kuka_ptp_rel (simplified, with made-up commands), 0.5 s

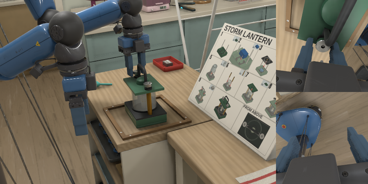R joints 27 -13 128 0 -114 -27, 312 -334 160, 1 0 -100, 0 -100 0, 94. L joints -28 16 92 0 -108 -42, 475 7 145, 0 0 -100, -94 -35 0, 35. Torso joints 841. Base. Camera 403 -1068 539, 6 91 -40, 99 -10 -8

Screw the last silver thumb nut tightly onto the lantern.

R: PTP_REL {A1 -0.02, A2 -0.05, A3 0.06, A4 0.00, A5 0.00, A6 0.01}
L: PTP_REL {A1 -0.54, A2 -0.34, A3 0.54, A4 0.00, A5 -0.15, A6 37.30}
L: GRIP(14.6)
